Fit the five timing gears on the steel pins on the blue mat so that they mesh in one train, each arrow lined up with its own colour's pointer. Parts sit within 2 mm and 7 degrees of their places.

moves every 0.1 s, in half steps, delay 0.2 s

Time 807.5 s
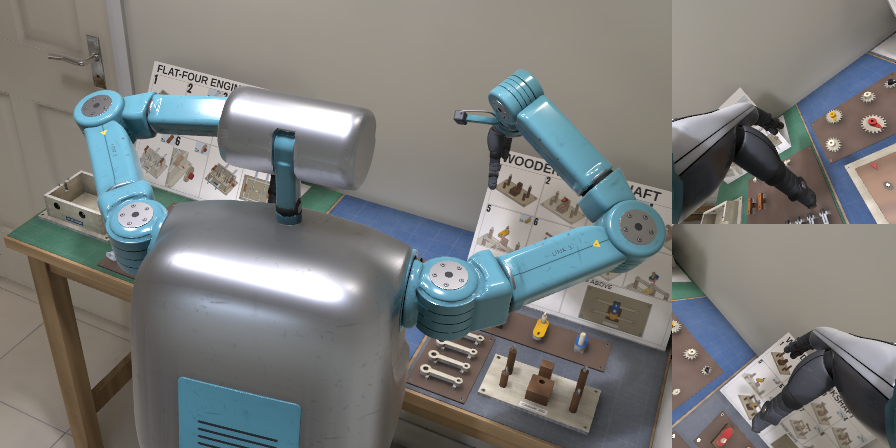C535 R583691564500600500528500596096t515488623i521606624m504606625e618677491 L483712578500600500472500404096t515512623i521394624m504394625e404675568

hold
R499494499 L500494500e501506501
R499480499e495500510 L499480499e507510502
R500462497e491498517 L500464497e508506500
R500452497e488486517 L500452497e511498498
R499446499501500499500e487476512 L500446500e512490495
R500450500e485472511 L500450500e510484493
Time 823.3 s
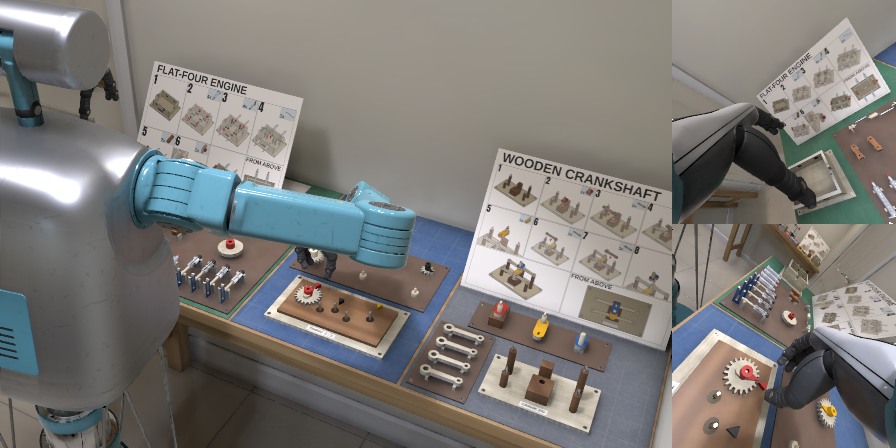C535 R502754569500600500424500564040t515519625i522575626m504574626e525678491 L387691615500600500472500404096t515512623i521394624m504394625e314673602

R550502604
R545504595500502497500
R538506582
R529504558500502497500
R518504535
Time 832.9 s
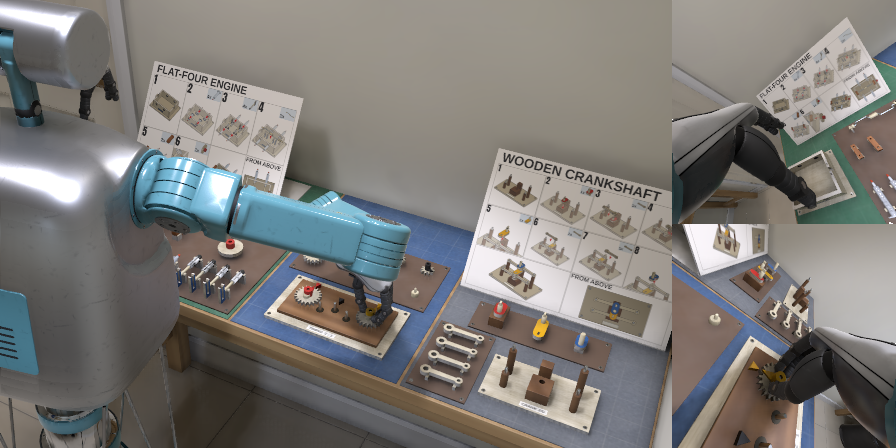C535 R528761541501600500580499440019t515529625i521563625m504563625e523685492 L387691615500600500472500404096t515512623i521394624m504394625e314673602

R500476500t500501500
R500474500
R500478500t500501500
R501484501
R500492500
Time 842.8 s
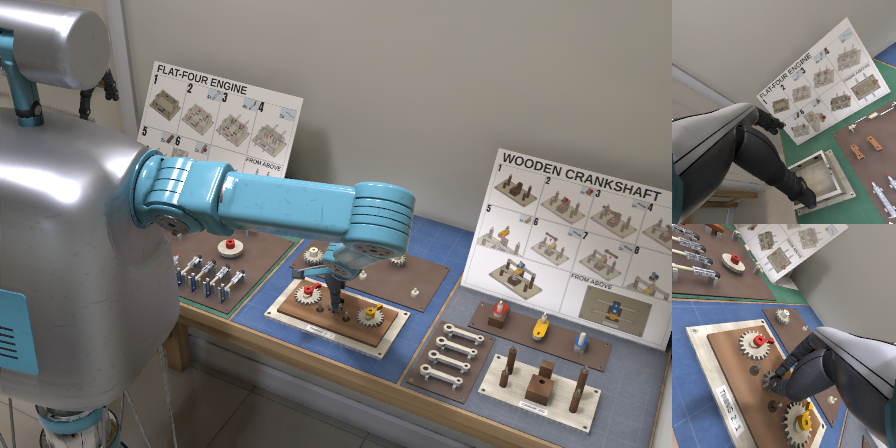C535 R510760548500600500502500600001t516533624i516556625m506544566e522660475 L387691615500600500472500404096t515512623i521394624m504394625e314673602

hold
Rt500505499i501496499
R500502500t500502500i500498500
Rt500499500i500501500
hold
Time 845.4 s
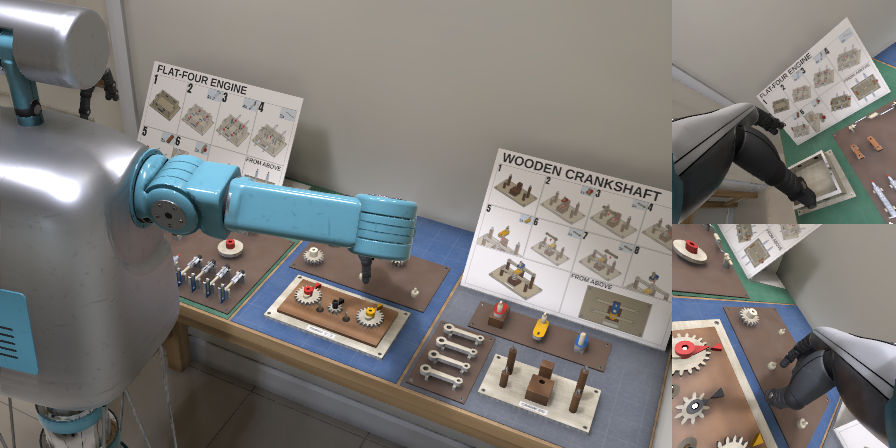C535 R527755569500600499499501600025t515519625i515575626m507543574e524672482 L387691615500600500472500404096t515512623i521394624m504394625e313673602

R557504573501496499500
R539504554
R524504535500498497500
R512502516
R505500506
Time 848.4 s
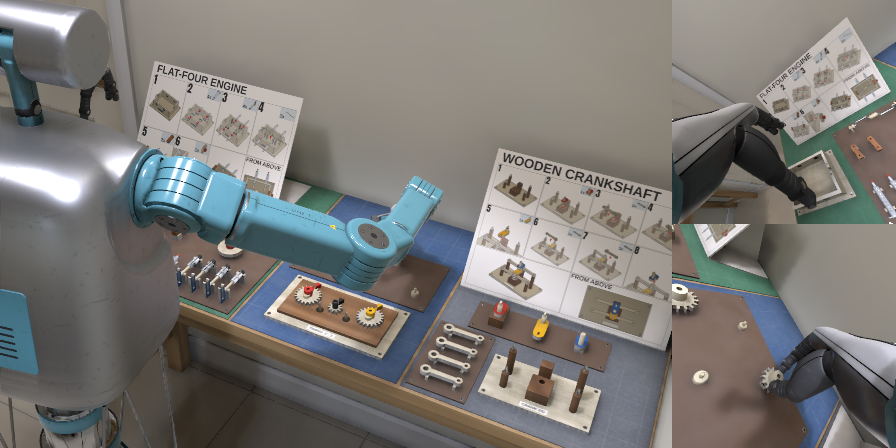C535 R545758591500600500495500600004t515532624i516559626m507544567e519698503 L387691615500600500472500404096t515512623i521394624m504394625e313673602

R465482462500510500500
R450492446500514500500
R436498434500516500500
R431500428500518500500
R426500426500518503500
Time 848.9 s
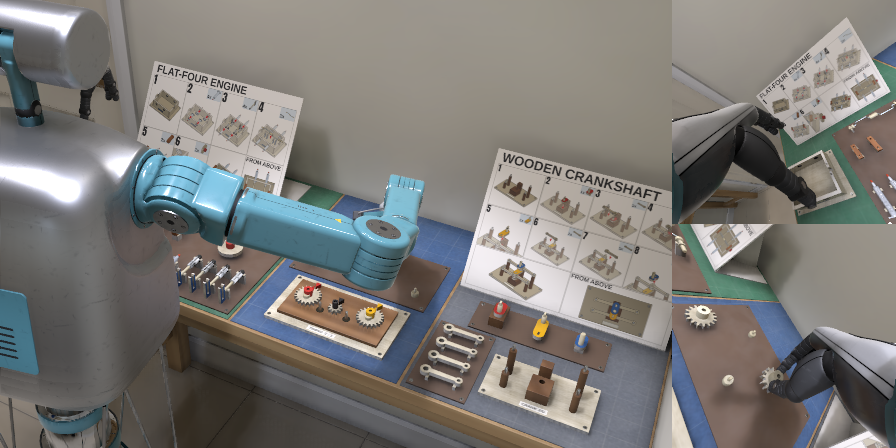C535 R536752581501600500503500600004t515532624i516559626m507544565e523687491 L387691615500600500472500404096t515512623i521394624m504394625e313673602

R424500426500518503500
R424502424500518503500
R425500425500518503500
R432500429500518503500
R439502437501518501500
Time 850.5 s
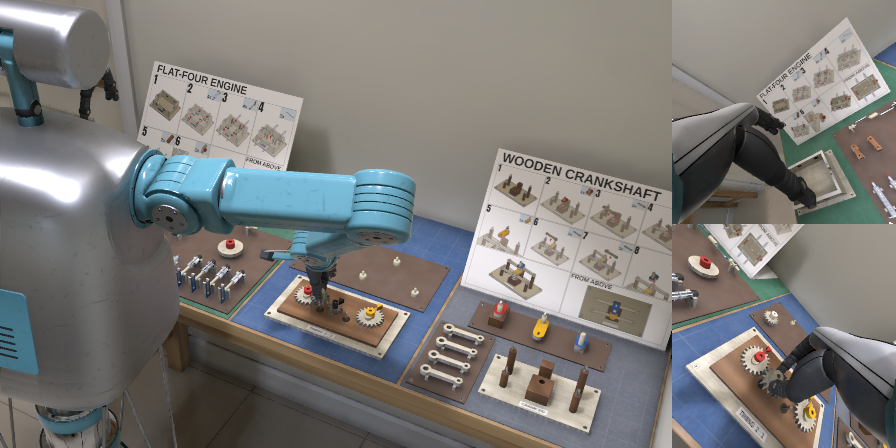C535 R503754548500600500531500595004t515532624i516559626m507544565e523657477 L387691615500600500472500404096t515512623i521394624m504394625e313673602

R500508500
R500508500
R500510500
R500510500
R500512500
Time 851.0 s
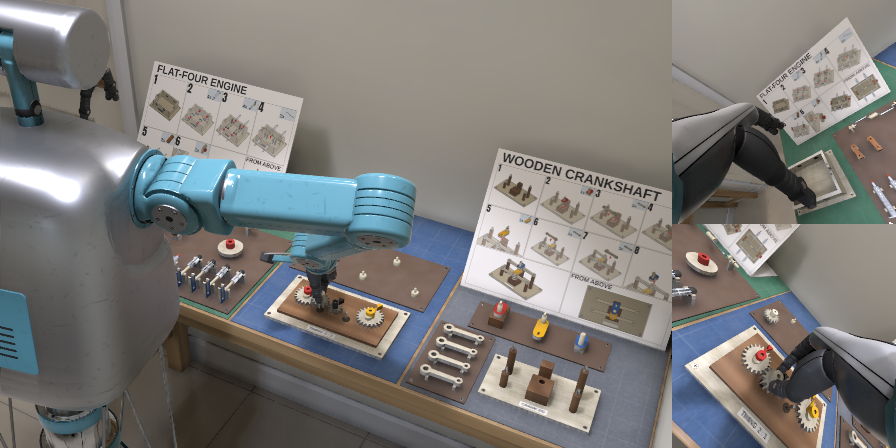C535 R503756548500600500532500595004t515532624i516559626m507544565e523659478 L387691615500600500472500404096t515512623i521394624m504394625e313673602

R500512500
R500510500
R500510500
R500510500
R500510500
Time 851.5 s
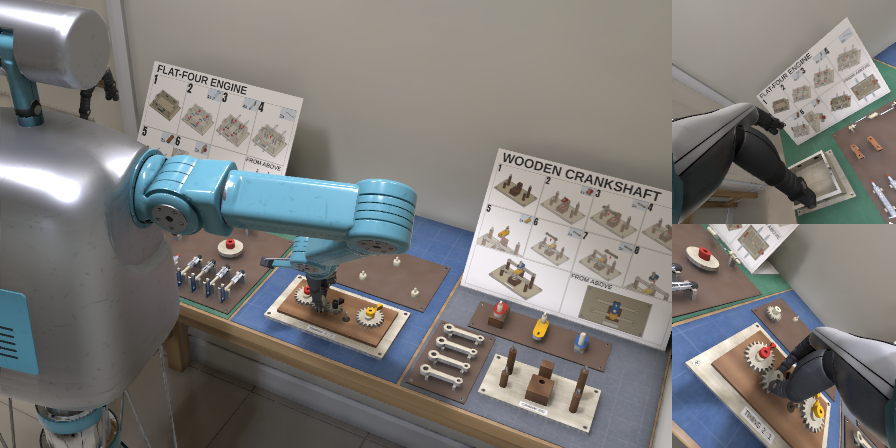C535 R503759548500600500532500595004t515532624i516559626m507544565e523662478 L387691615500600500472500404096t515512623i521394624m504394625e313673602

R500506500
hold
hold
Rt501504499i501495499
Rt500499500i500499500
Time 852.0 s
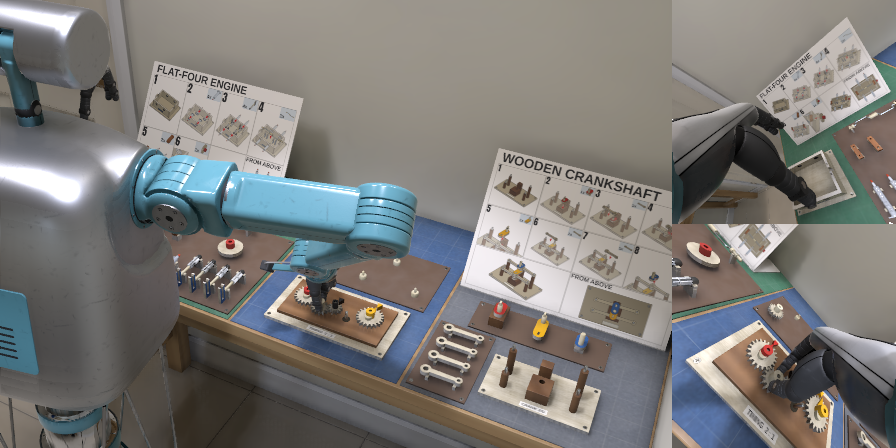C535 R503761548500600500532500595004t515532624i516559626m507544565e524664479 L387691615500600500472500404096t515512623i521394624m504394625e313673602

Ri500501500
Rt500499500i500502500
Rt500498500i499503500
Rt500497500i499503500
Rt500492500i499509500m500500502
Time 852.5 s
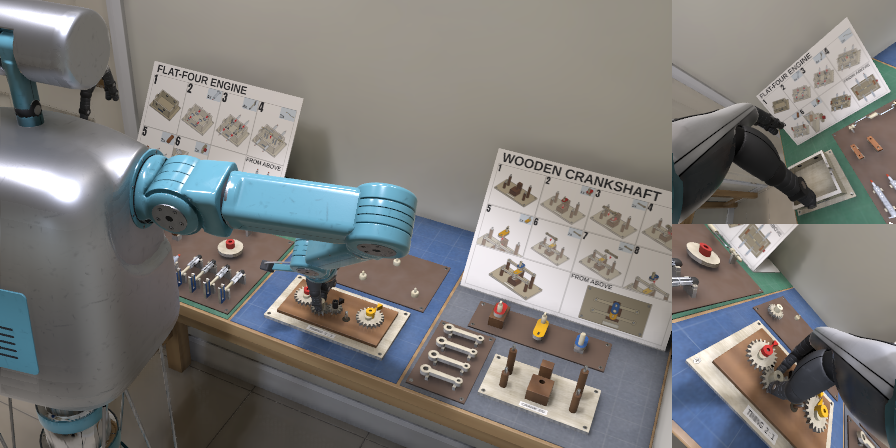C535 R503761548500600500532500595007t515530625i516561626m507544565e524664479 L387691615500600500472500404096t515512623i521394624m504394625e313673602

Rt500495500
Rm499500507
hold
Ri500500499
R500498500t500499500m500500502
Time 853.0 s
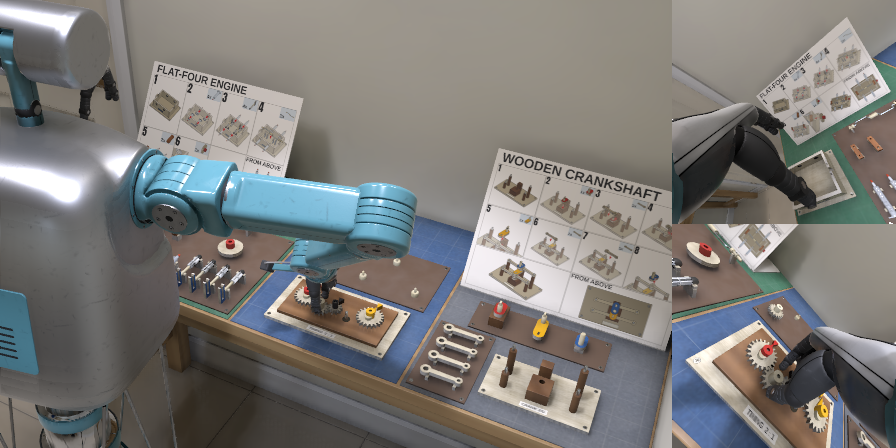C535 R503761548500600500532500595018t515524625i515570626m506543570e524664479 L387691615500600500472500404096t515512623i521394624m504394625e313673602

R500494500t500494500i500505500m500500502
R500486500i500505500
R500478503
R498472510m500500501
R498476527
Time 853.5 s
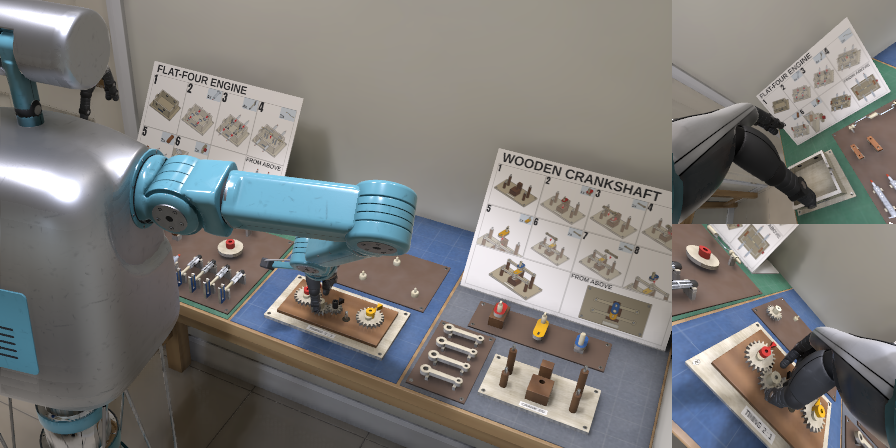C535 R503759548500600500532500595025t515519625i515574626m506543574e524662478 L387691615500600500472500404096t515512623i521394624m504394625e313673602

R494486549
R491494579500498500500
R489498600
R489500611500498500500
R489502614e490604566
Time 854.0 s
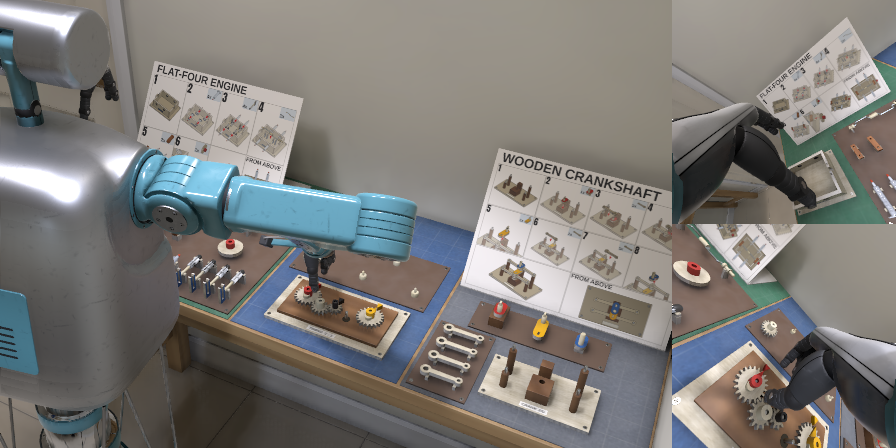C535 R502754561500600500532500595026t515518625i515575625m506543574e524668480 L387691615500600500472500404096t515512623i521394624m504394625e313673602

R489502606501496499500
R489504592
R493506563
R496504537
R498502515
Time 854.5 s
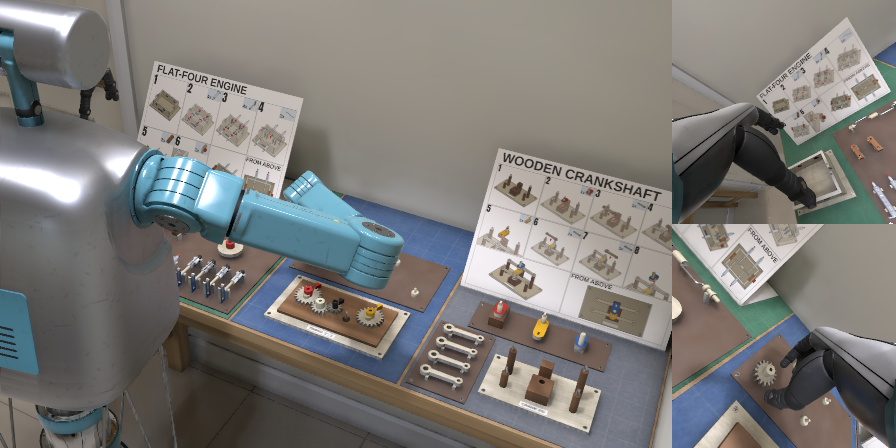C535 R499755588500600499529501596026t515518625i515575625m506543574e521693497 L387691615500600500472500404096t515512623i521394624m504394625e314673602

hold
hold
Rt500502500i500499500
R501508499t500506500i500495500
R501518499
R500524500t500506500i500495500
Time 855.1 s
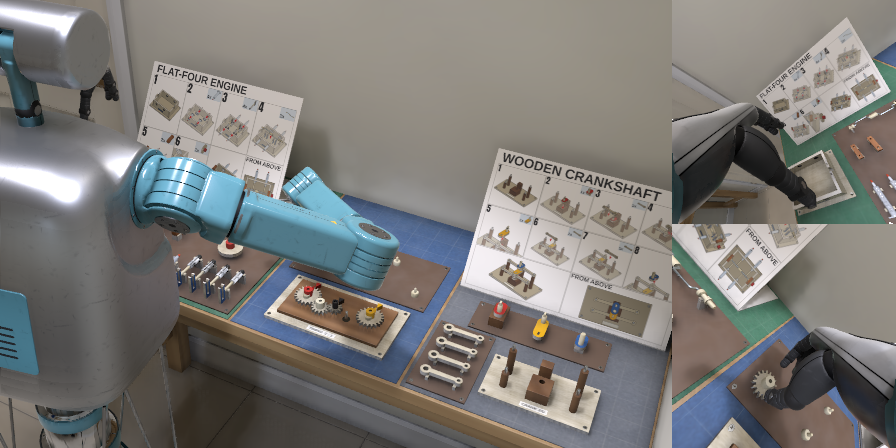C535 R499756591500600500530500596025t515519625i515575625m506543574e520696501 L387691615500600500472500404096t515512623i521394624m504394625e314673602

R499524499t500505500i500494500
R499520499t500505500
R500512500t500505500i500494500
Rt500505500i500494500
Rt500505500i500494500
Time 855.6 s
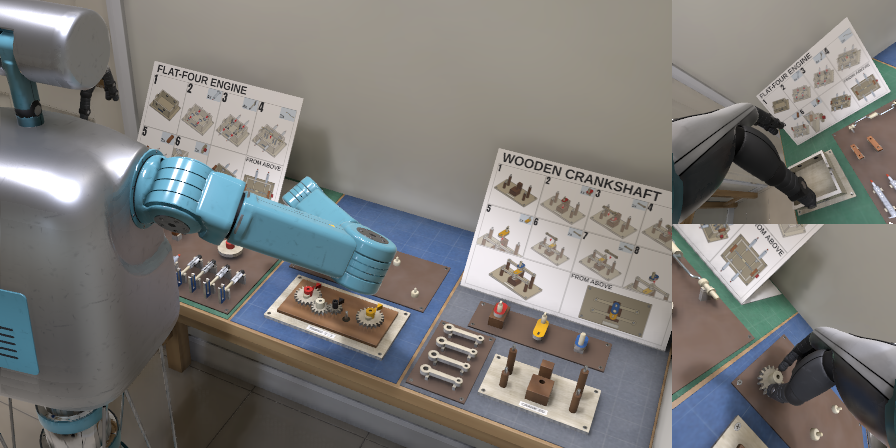C535 R499761591500600500530500596013t515527625i515567626m506543574e519698501 L387691615500600500472500404096t515512623i521394624m504394625e314673602

Rt500505500i500494500
Rt500505500i501494500
Rt501503499i501496499
Rt501507497i501493497m500500497
hold
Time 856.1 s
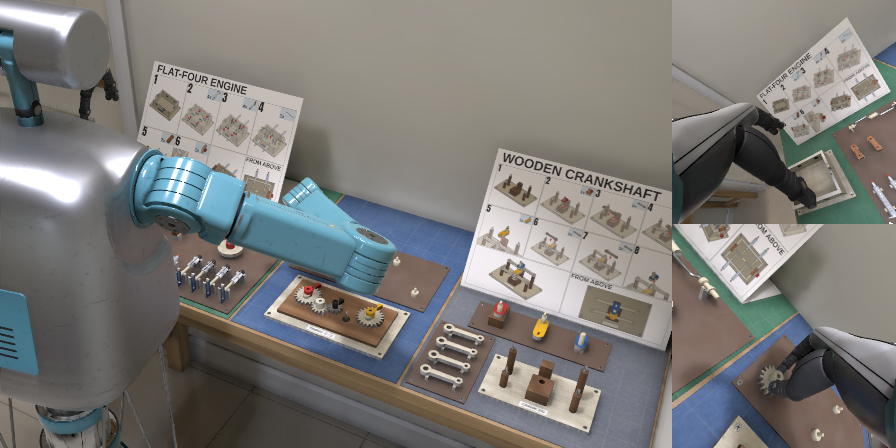C535 R499762591500600500530500596005t515532625i515561626m506543574e519699501 L387691615500600500472500404096t515512623i521394624m504394625e314673602

Rt500510498i501491498m500500497
Rm500500497
hold
Rt501506498i501493498m500500497
R500494500t501506498i501494498m500500497
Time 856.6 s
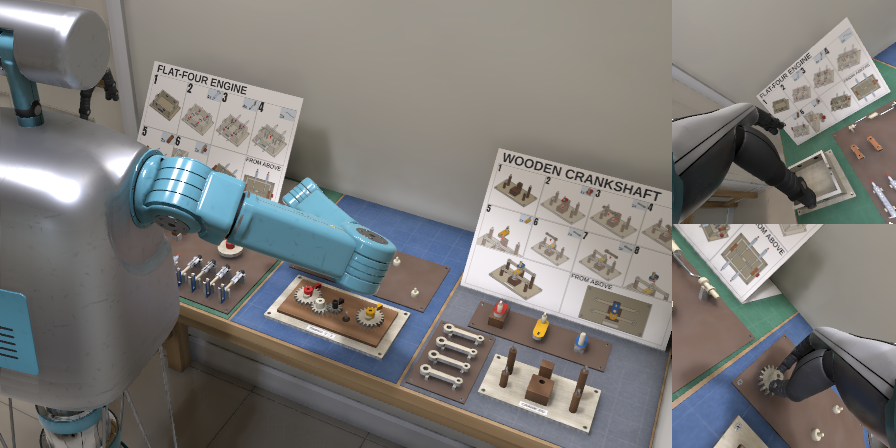C535 R499762591500600500530500596004t515533625i515560626m506544570e519699501 L387691615500600500472500404096t515512623i521394624m504394625e314673602

R500486500
R500472500m500500499
R501462499
R506462486
R511468471
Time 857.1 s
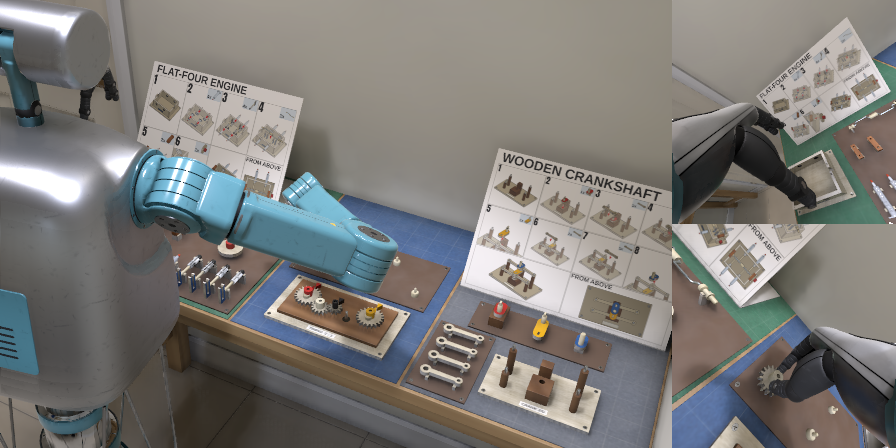C535 R499757591500600500530500596005t515532625i516560626m506544567e519697501 L387691615500600500472500404096t515512623i521394624m504394625e314673602

R519482444499502501500
R527492423499504501500
R533498406500504500500
R536500398500504500500
R538500394500504500500
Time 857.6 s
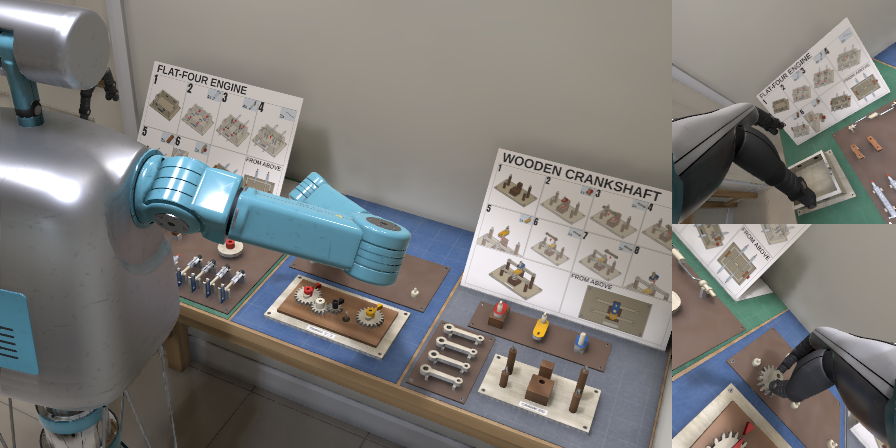C535 R503752578500600500531500595005t515532625i516560626m506544567e523686491 L387691615500600500472500404096t515512623i521394624m504394625e314673602

R537500395500504500500
R534502398499504501500
R530504406499504501500e482424465
R524508429499504501500e484458468
R516510452
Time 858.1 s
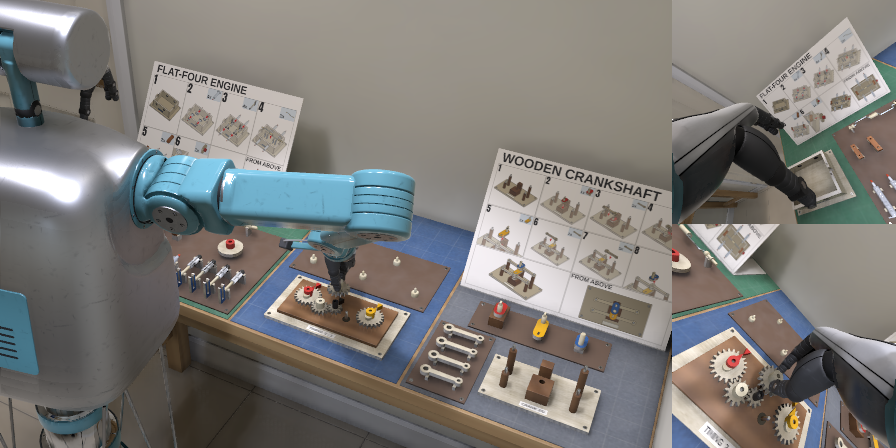C535 R513752550500600500535500594005t515532625i516560626m506544567e523656477 L387691615500600500472500404096t515512623i521394624m504394625e313673602

R509510475
R505506490
R501504499
Rt502506499m500500501
hold
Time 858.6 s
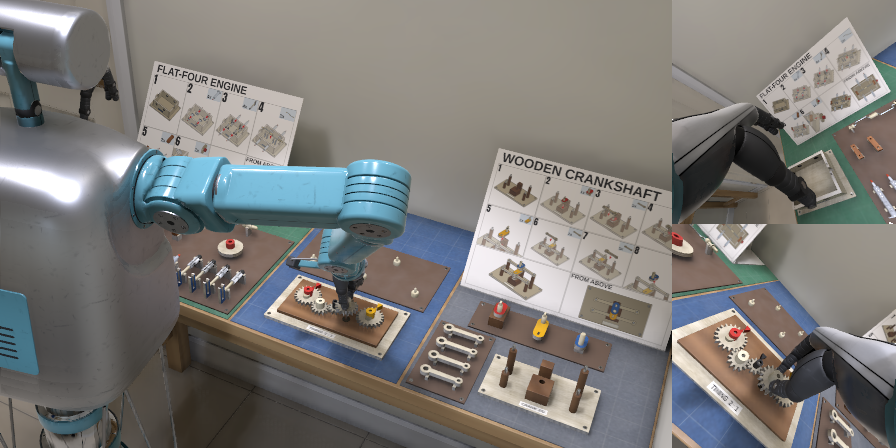C535 R516754541500600500536500593005t515532625i516560626m506544567e520651472 L387691615500600500472500404096t515512623i521394624m504394625e314673602

hold
R500502500500502500500
R500504500500506500500
R500506500500506500500
R500506500
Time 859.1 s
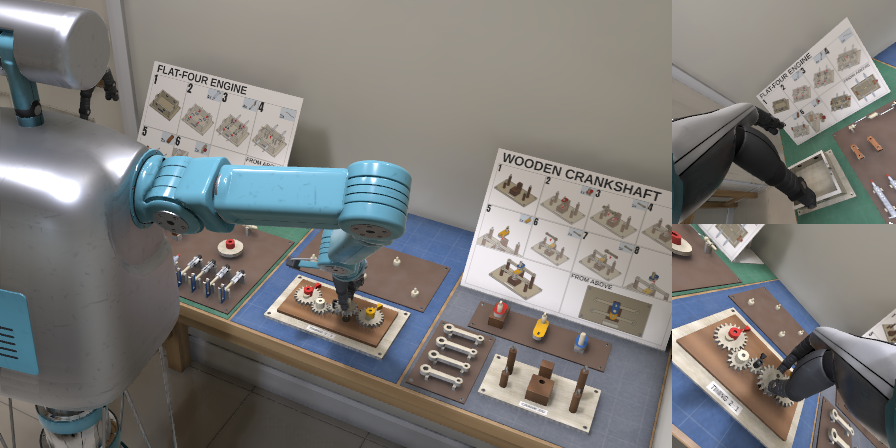C535 R516754541500600500537500593005t516532625i516560626m506544568e520651473 L387691615500600500472500404096t515512623i521394624m504394625e314673602

R500508500
R500508500
R501510501
R500510500
R500510500
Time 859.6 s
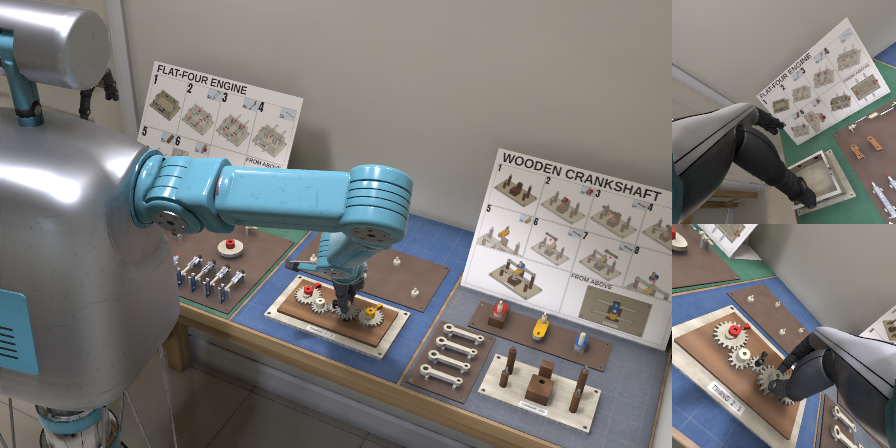C535 R516756541500600500539500592005t516532625i516560626m506544568e521653473 L387691615500600500472500404096t515512623i521394624m504394625e314673602

R500510500
R500512500
R500512500
R500510500
R500508500
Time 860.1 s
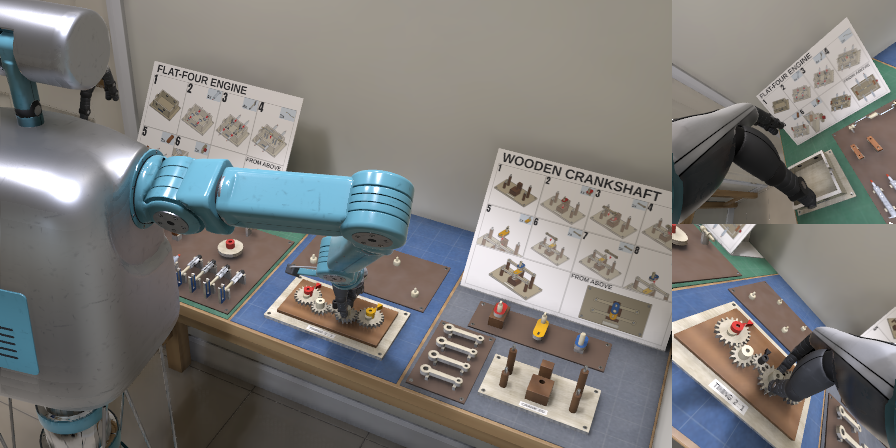C535 R516759541500600500539500592005t516532625i516560626m506544568e521656474 L387691615500600500472500404096t515512623i521394624m504394625e314673602

R500506500
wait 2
Rt500505499i501496499
R500500500t500502500i500499500
Rt500499500i500501500
Rt500499500i500501500
Rt500498500i500502500
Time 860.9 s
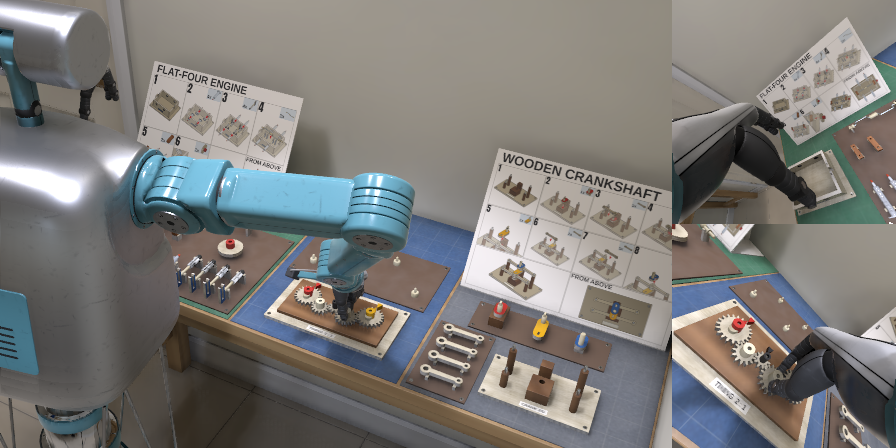C535 R516761541500600500539500592006t516531625i516561626m506544568e522657474 L387691615500600500472500404096t515512623i521394624m504394625e314673602

Rt500497500i499502500
Rt500495499i499506499m500500501
Rt500493499i500508499m500500502
Rt500495499m500499504
Ri500504500
R500498500t500498500i500502500m500500503
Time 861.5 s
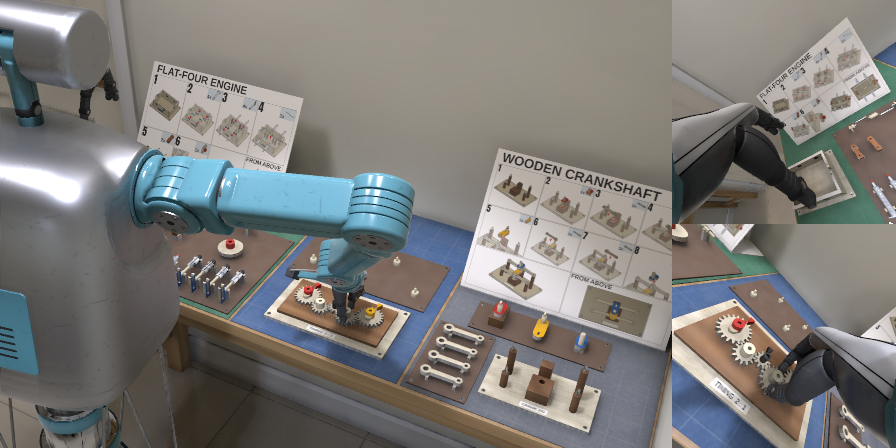C535 R516761541500600500539500592016t515525624i515568625m506544570e522657474 L387691615500600500472500404096t515512623i521394624m504394625e314673602

R500494500t500493500i500507500m500500502
R500486500t500491500i500509500
R501472501501500499500m500500501
R504458502
R514442503507500499500
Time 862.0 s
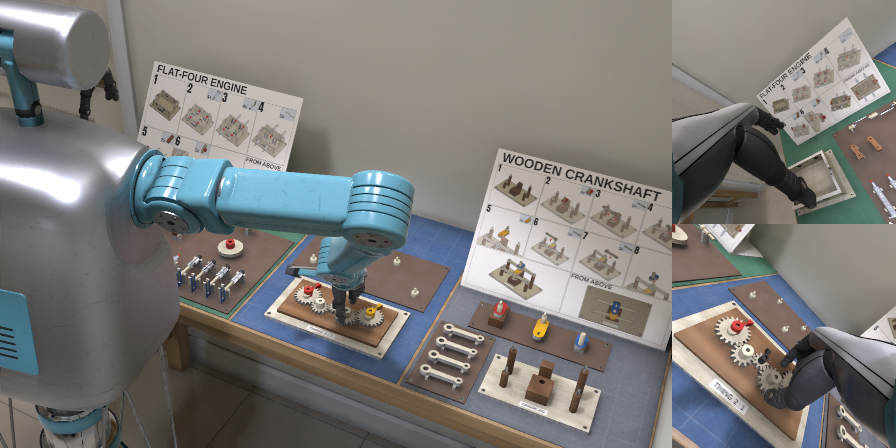C535 R516759541500600500539500592028t515517624i515577625m506543574e522656474 L387691615500600500472500404096t515512623i521394624m504394625e314673602

R527428505511500498500
R541416509516500496500
R549410512520500495500
R556416513521500494500
R558428512521500494500
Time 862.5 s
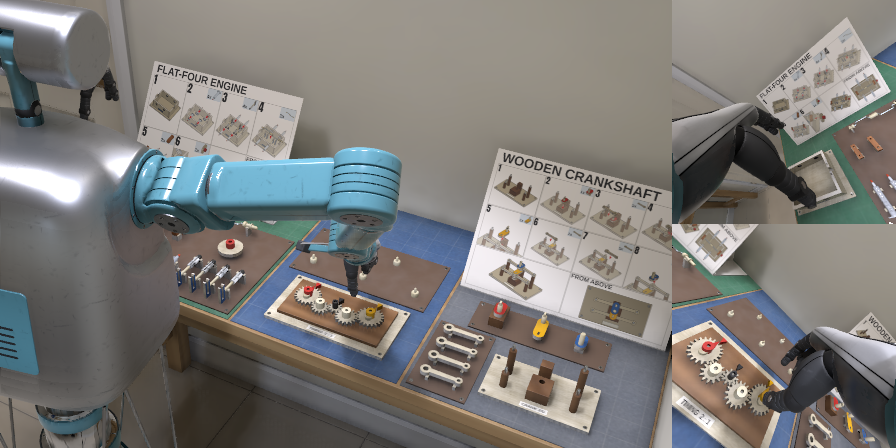C535 R523740543503600510539490592031t515514624i515579625m506543574e516643468 L387691615500600500472500404096t515512623i521394624m504394625e314673602

R555446512521500494500
R546460512520500495500
R532474508513500496500
R520486504507500499500
R510496502504500499500
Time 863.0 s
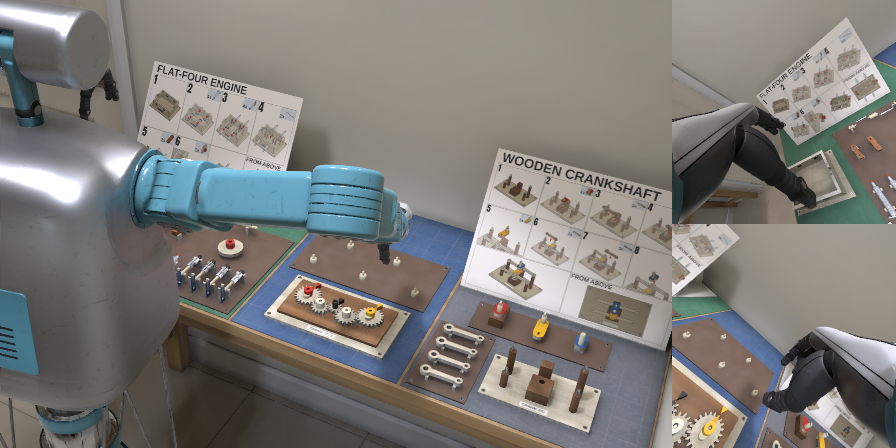C535 R537724547508596528538471588031t515514624i515579625m506543574e510642457 L387691615500600500472500404096t515512623i521394624m504394625e313673602

hold
hold
hold
hold
hold
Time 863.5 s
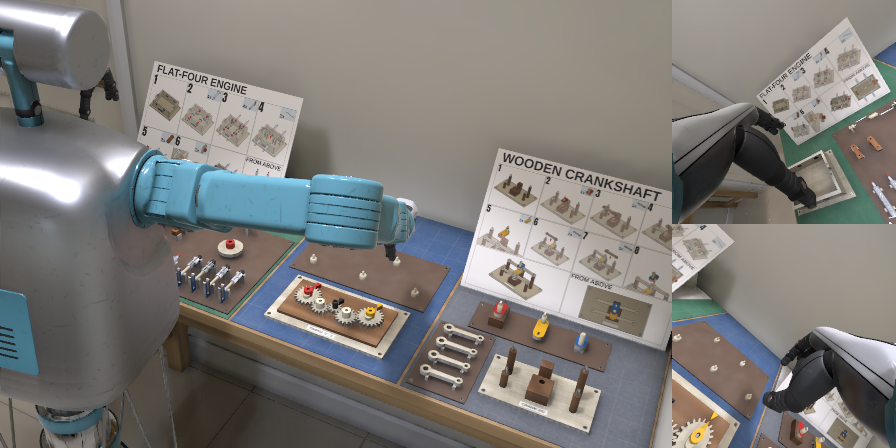C535 R539723547509595530537469587031t515514624i515579625m506543574e509644455 L387691615500600500472500404096t515512623i521394624m504394625e314673602

hold
hold
hold
hold
hold
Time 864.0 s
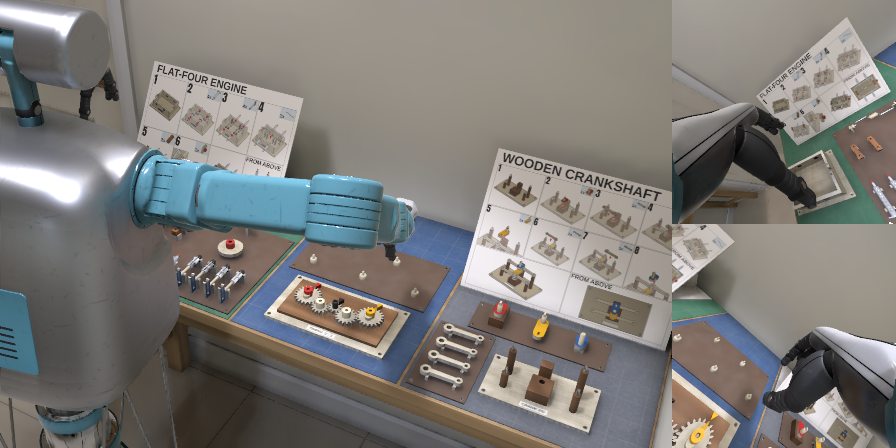C535 R539723547509595530537469587031t515514624i515579625m506543574e509644455 L387691615500600500472500404096t515512623i521394624m504394625e314673602

done
